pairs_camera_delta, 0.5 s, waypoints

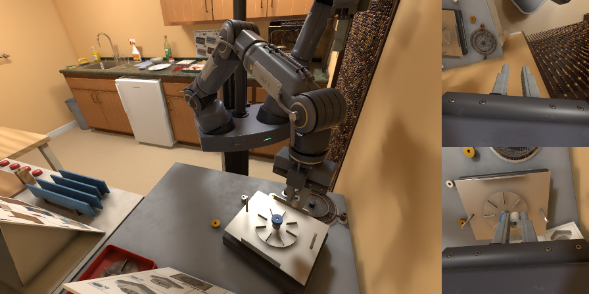R 174 123 466, 5 83 56, 77 32 -55, 17. L 322 -276 548, 7 83 55, 63 -46 62, 20. Base. Camera 539, -6 -83 -56

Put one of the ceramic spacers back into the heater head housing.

R: position x=+30 y=+44 z=-43 rotation rx=-0.5 ry=+0.2 rz=-0.3 grip=-17 | L: position x=+0 y=+0 z=+0 rotation rx=+0.1 ry=+0.0 rz=+0.0 | base forward=+0 left=+0 turn_left=+0.0
